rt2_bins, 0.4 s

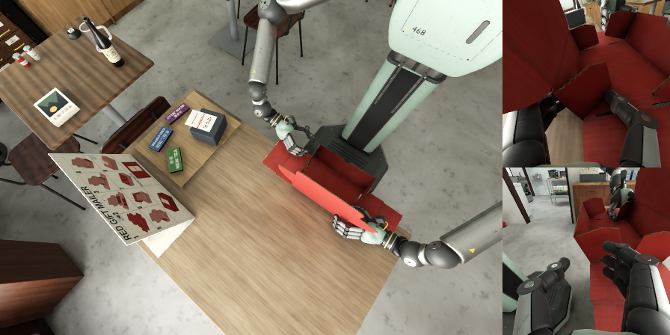R 427 -153 46, -4 96 -28, 100 6 6, 50, tips 0 -35 145, 23 33 147, 0 33 147, -23 33 147. L 571 104 26, 2 -94 -33, -95 8 -30, 59, tips 0 39 145, 23 -38 146, 0 -38 146, -23 -38 146. Base. Camera 865 -19 894, -24 -28 -93, -64 77 -6

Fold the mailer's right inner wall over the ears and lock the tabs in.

0 124 115 130 114 58 153 152 128 128 128 128 128 128 128 128 128 128 128 128 128 128 128 128 128 128 118 128 128 128 128 128 128 128 128 128 128 128 128 128 128 128
